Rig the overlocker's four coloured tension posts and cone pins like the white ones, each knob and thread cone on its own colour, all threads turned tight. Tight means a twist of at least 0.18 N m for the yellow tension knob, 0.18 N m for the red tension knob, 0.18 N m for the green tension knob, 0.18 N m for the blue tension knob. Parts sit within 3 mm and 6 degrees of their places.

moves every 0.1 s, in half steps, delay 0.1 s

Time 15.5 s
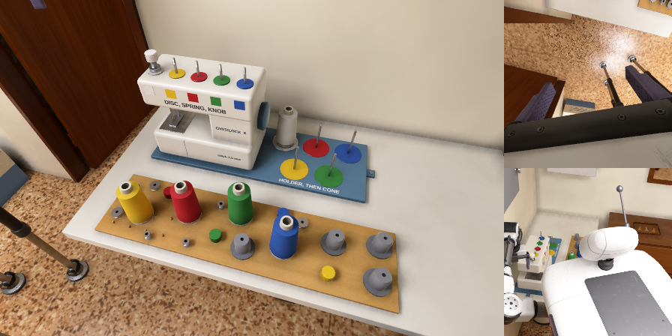C550 R388556419501600500516500401110e300519419

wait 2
B501498502
B502495503
B503492505
B503489506
B504487508
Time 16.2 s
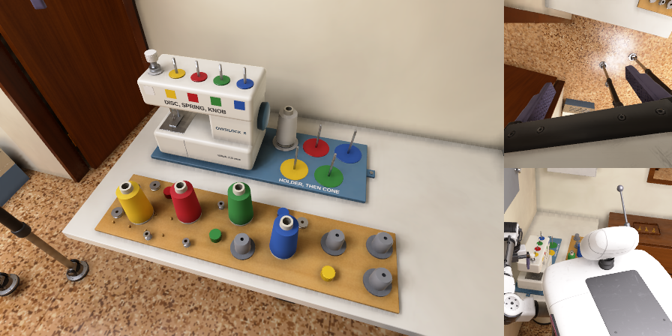C550 R388556418501600500517500401110e300519418

B505484510
B506482512
B507479513
B508477514
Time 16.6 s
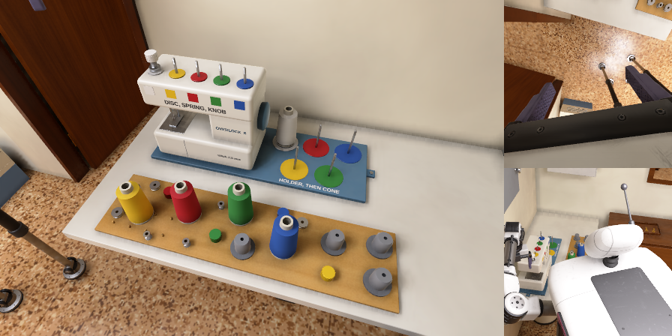C550 R388556416501600500520500402110e301519412

B509475516
B510473518
B511470519
B511468520
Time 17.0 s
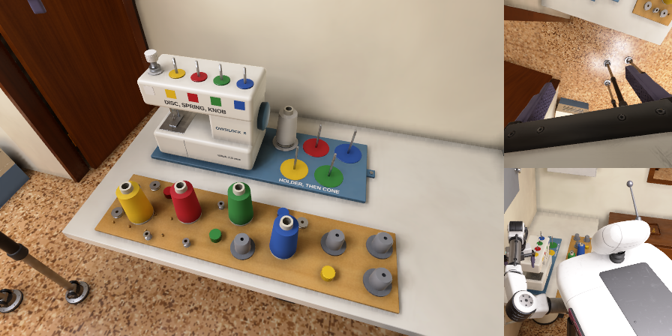C550 R389556412501600500524500403110e302519406

B512466521
B512465523
B513463524
B514461525
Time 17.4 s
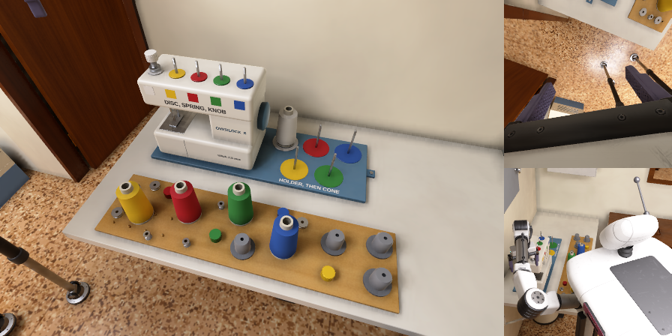C550 R391556407501600500530500405110e304519396

B515459525
B515458526
B515457527
B516455529
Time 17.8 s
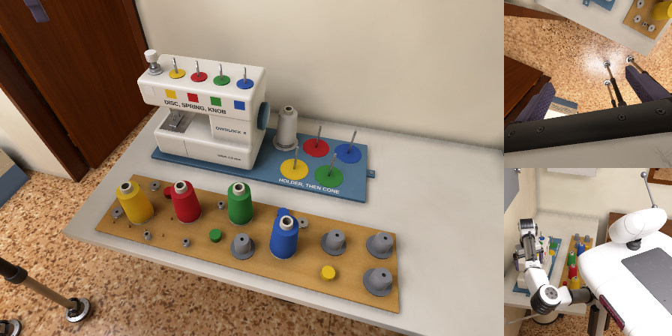C550 R394556401501600500536500407110e308519384

B517454530
B517453530
B517453530
B517452530
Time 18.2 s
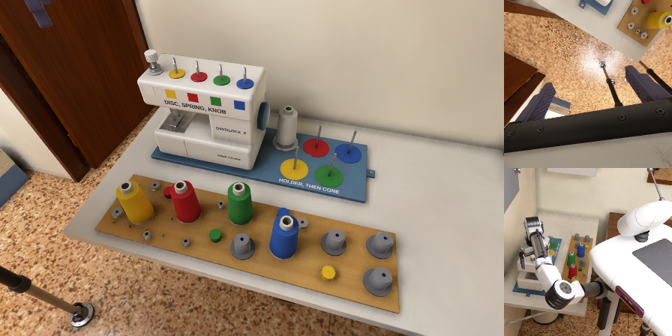C550 R398556394501600500545500411110e314519367

B517451531
B518451531
B518451531
B518451531
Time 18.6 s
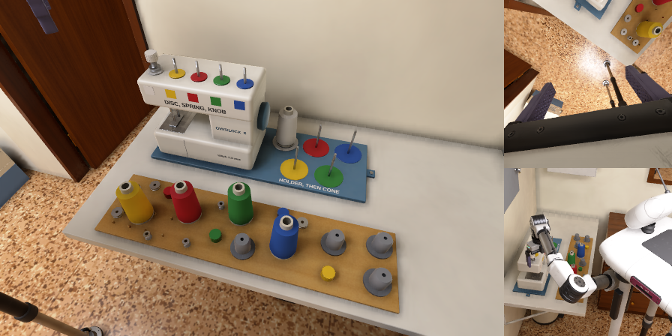C550 R401556388501600500552500414110e319519357

B518451532
B518451532
B518451531
B517451530
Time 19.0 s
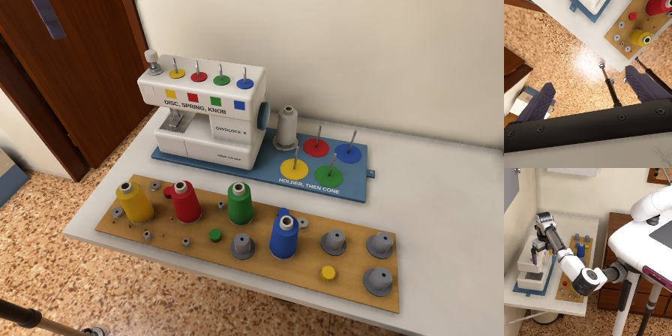C550 R406556382501600500559500419110e327519344

B517452530
B517453530
B517454530
B516455529
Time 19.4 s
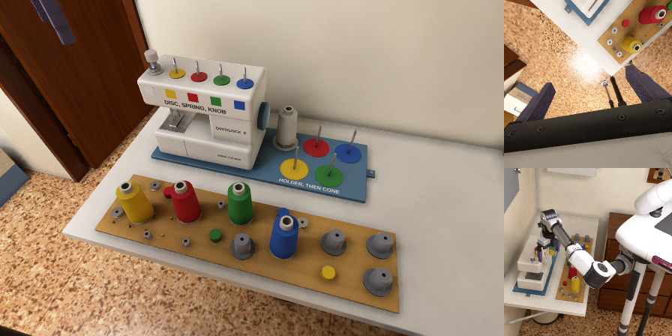C550 R412556376501600500566500425110e338519328

B516456528
B515457527
B515458526
B514460525
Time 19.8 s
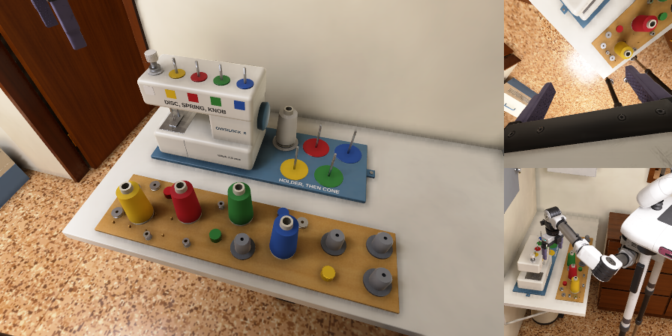C550 R417556371501600500572500431110e347519318

B514462524
B513464524
B512465523
B511467521
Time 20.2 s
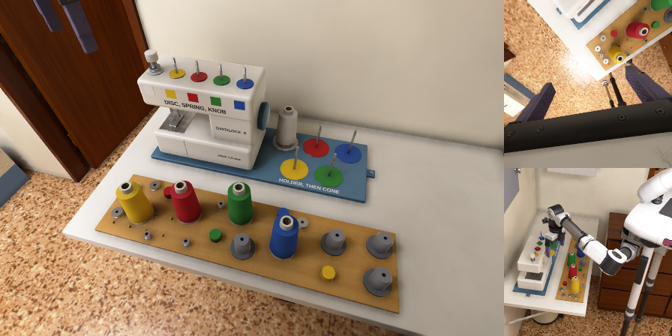C550 R421556368501600500576500435110e354519312

B511469519
B510471518
B509473517
B508476515
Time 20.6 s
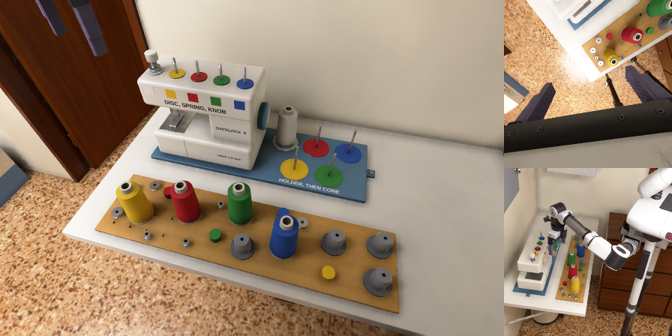C550 R425556365501600500580500440110e361519305

B508478514
B507481512
B506483511
B505486509
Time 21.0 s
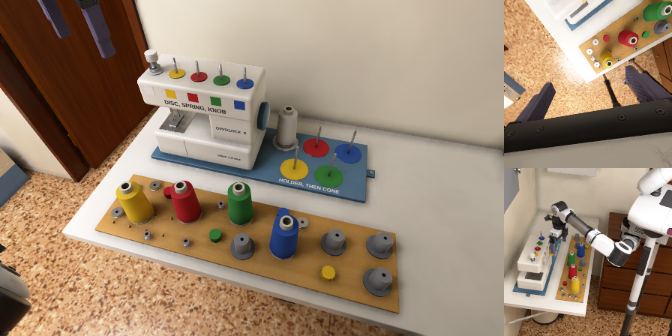C550 R429556363501600500582500443110e368519300

B504488508
B503491506
B502493504
B501496502
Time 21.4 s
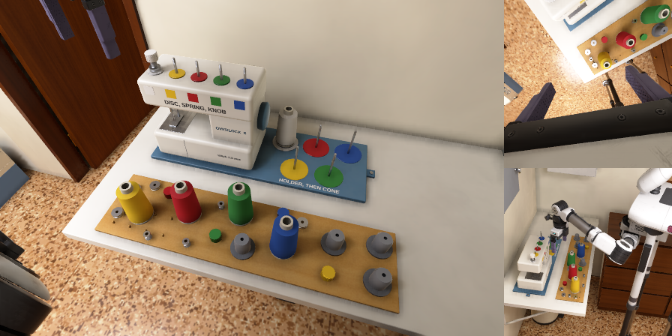C550 R430556362501600500583500445110e370519299

hold
hold
R508498497
R519498492
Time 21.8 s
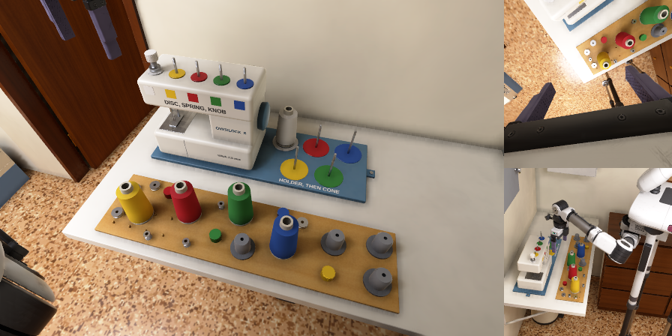C550 R430556362501600500584500445110e370519298

R546512481500496502500
R570534473500494502500e516492520
R587550467500490500500e521494530
R593556464500486500500e526492535
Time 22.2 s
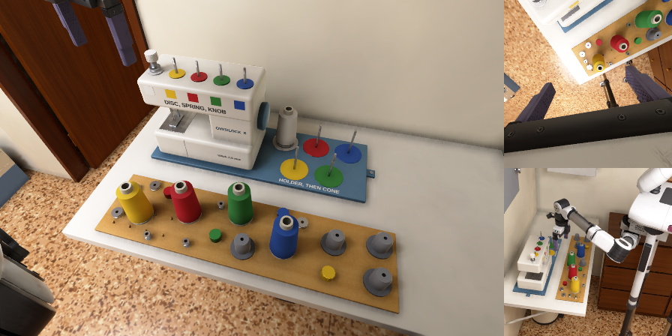C550 R439558359500600500585500447110e372518301

R597558462500484500500e528512551
R597560462500482500500e533528563
R597562462500482498500e541524564
R595562464500484498500e549512561
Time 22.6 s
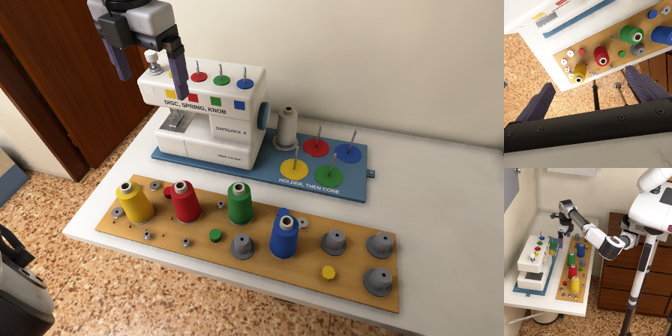C550 R458570351499600500590501456110e378520311

R595560462500484498500e556530571
R597560462500484500460e564536576
R597562464500484500460e574520569
R595562464500484500460
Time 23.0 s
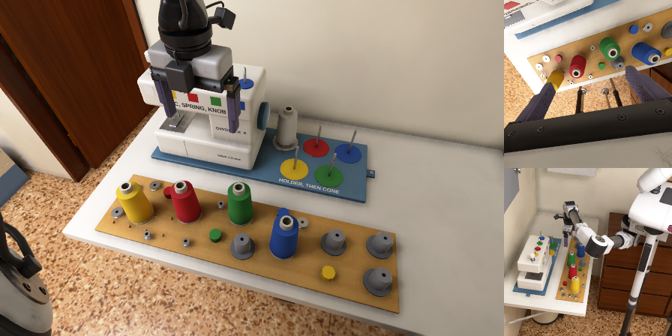C550 R480584343499600500595501468110e394525328

R595560462500482498460
R595560464500482498460
R595562464500484498466
R595562464500484498500e603516543
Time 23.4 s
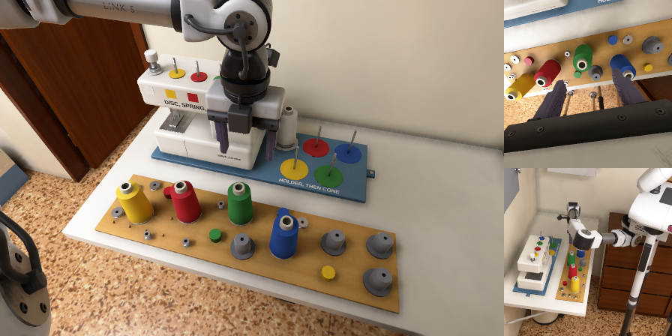C550 R497595336500600500598500478070e407527337

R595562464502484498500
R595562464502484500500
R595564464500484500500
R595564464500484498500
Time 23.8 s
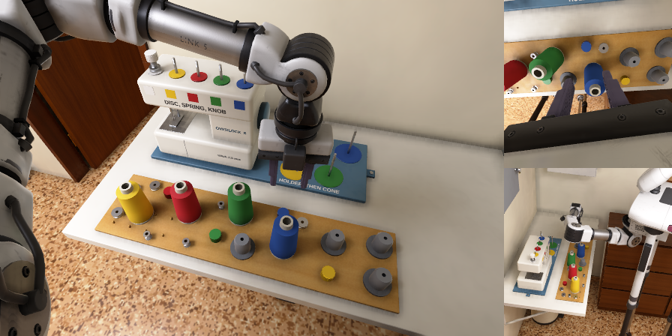C550 R518610327499600500600501491045e435533346

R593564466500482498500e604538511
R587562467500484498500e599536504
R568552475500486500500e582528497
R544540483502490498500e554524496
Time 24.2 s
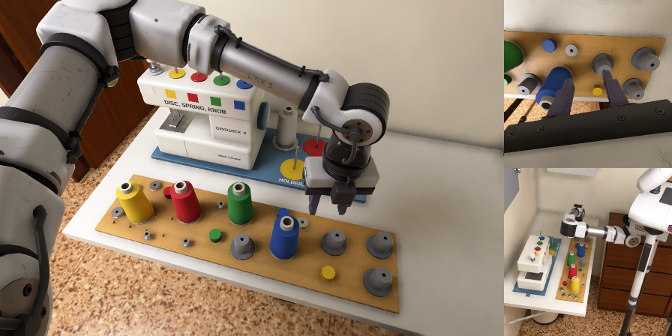C550 R536623320500600499600500502045e455541347

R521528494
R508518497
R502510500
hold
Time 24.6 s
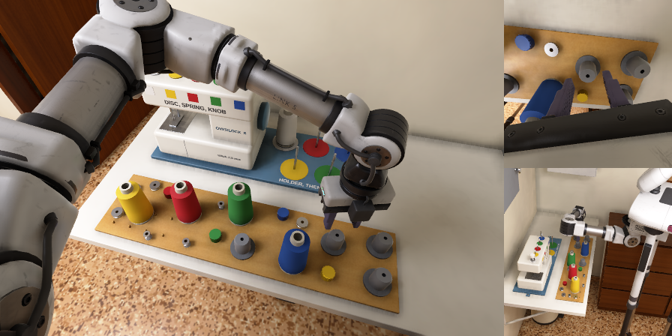C550 R540628319500600500600500506045e458543347

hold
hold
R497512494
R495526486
